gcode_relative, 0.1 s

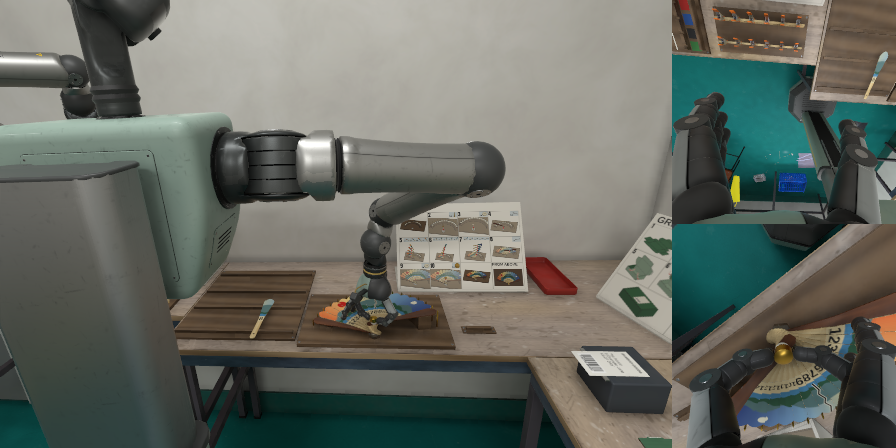R 348 -382 45, 2 4 -100, 50 87 5, 19, tips 0 -20 128, 23 81 144, 0 17 130, -23 81 144. L 418 358 416, -1 0 -100, 0 -100 0, 126, tips 0 76 145, 23 -74 147, 0 -74 147, -23 -74 147. Base. Camera -510 -392 632, 94 11 -33, 10 -99 -5

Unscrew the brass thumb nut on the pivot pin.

T1 G91 G1 X0.3 Y-0.6 Z-0.4 A-0.2 B-0.2 C-12.2 S18.4
